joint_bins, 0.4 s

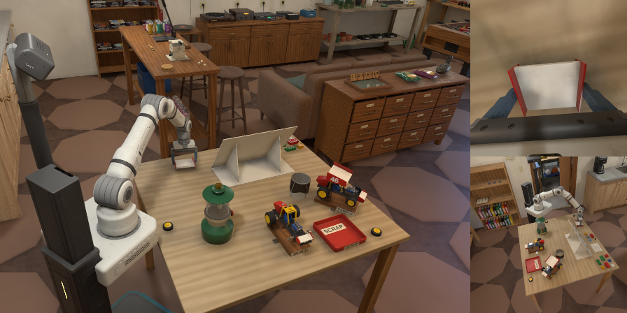R joints -16 58 76 0 46 149, 685 185 31, 0 0 -100, -74 67 0, 110. Torso joints 533. Base. Camera -616 -899 1148, 73 43 -54, 53 -85 5

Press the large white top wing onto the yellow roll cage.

128 132 126 128 127 128 255 128 128 128 128
